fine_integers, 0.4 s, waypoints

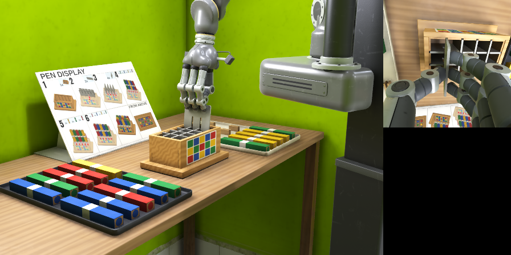R 487 109 175, -6 17 -98, -37 91 18, 0, tips 0 -13 176, 30 10 178, 0 10 178, -30 9 178. Base. Camera -644 863 433, 82 -53 -24, -54 -84 0
48729,10907,17541,5931,-30486,-2724,0,0,-1270,17582,3034,1012,17790,0,975,17774,-3034,897,17823,0,0,0

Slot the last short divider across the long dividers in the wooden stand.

48420,11689,17644,5986,-30752,-1378,23,0,-25,16976,3034,322,17517,0,492,17553,-3034,146,17531,-2,1,0
